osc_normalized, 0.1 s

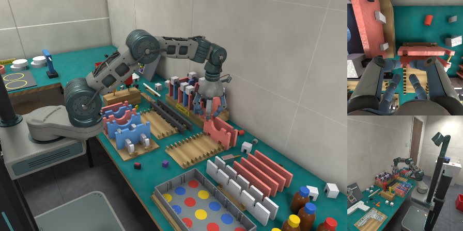R 658 -221 123, -1 1 -100, -72 -70 0, 37, tips 0 -28 157, 28 0 157, 0 28 157, -28 0 158. Base. Camera -9 -923 699, 48 70 -53, 83 -56 1

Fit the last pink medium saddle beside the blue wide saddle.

[0.000, 0.000, 0.000, 0.000, 0.000, 0.000, 0.54, 0.000, 0.000, 0.000, 0.000, 0.000, 0.000, 0.000, 0.000, 0.000, 0.000, 0.000, 0.000, 0.000, 0.000, 0.000]
